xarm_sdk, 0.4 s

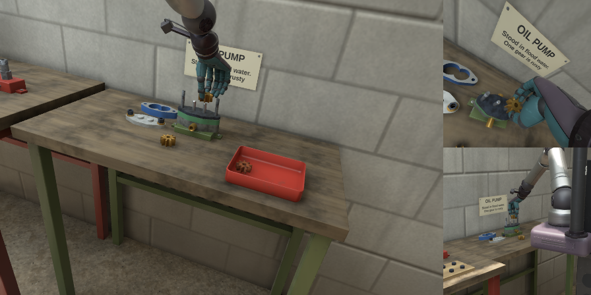R 573 -376 131, 0 0 -100, 96 -29 0, 26, tips 15 26 124, 21 66 126, 4 67 125, -12 60 121, -28 62 109. Base. Camera -213 -498 389, 88 6 -47, 14 -98 14
arm.set_servo_cartesian([573.2, -375.9, 130.5, -179.9, -0.1, 73.3])
arm.set_gripper_position(227)
arm.move_thumb(15.2, 25.7, 124.0)
arm.move_index(21.4, 65.9, 125.8)
arm.move_middle(3.8, 66.8, 125.1)
arm.move_ring(-12.4, 60.4, 121.3)
arm.move_little(-27.7, 61.7, 109.5)
base.move(0.0, 0.0, 0.0)

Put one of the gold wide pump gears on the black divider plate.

arm.set_servo_cartesian([575.2, -377.0, 116.7, -180.4, -0.5, 73.3])
arm.set_gripper_position(99)
arm.move_thumb(17.1, 45.4, 118.1)
arm.move_index(20.8, 52.9, 121.7)
arm.move_middle(3.8, 60.6, 122.9)
arm.move_ring(-12.4, 60.9, 121.3)
arm.move_little(-27.7, 61.6, 109.5)
base.move(0.0, -0.1, 0.0)
